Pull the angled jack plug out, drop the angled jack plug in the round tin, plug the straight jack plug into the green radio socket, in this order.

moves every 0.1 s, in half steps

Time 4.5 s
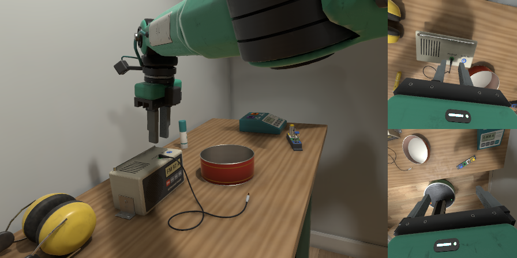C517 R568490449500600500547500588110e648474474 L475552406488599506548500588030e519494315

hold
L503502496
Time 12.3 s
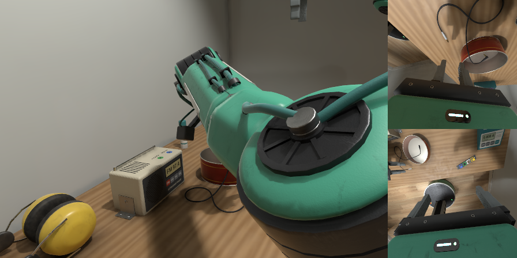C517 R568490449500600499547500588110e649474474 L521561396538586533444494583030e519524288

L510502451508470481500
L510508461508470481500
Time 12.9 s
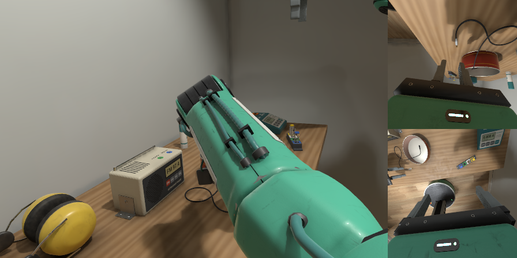C517 R568490449500600500547500588110e649474474 L522567389539575553421498561030e523535270

L500528502513474488500
L500530502513476488500
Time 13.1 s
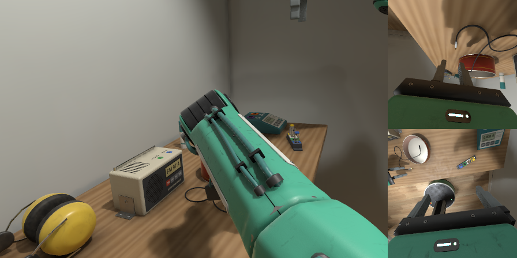C517 R568490449500600499547500588110e649474474 L522570390537571560415499553030e525539267

L500528502512476490500
L500522502511480494500
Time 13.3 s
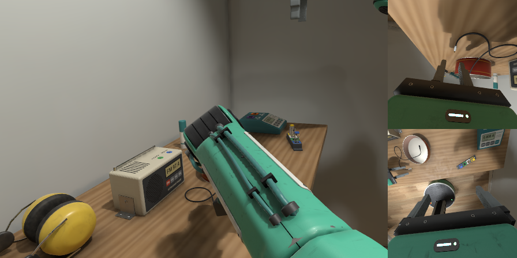C517 R568490449500600500547500588110e649474474 L522573390534567566411500546030e528543264

L500516500509486496500
L500506500505492497500
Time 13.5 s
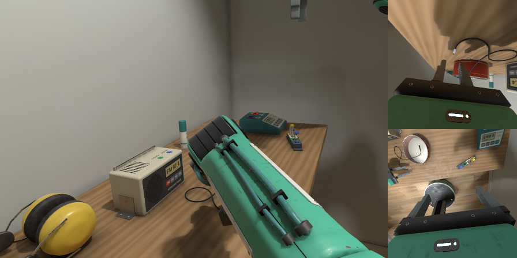C517 R568490449500600500547500588110e649474474 L522575390532565569409500542030e531545262

hold
hold
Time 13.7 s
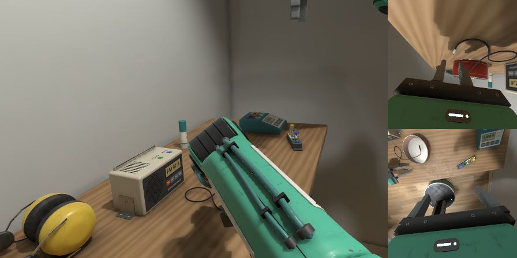C517 R568490449500600500547500588110e649474474 L522575390532564570409500541030e531546262

hold
hold
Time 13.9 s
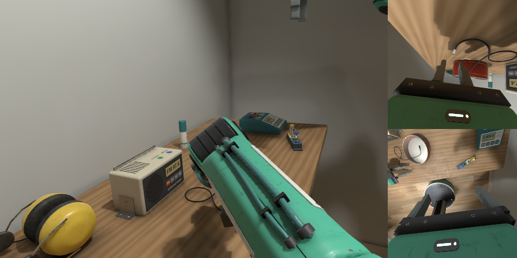C517 R568490449500600500547500588110e648474474 L522575390532564570409500541030e531546262

hold
L502500498
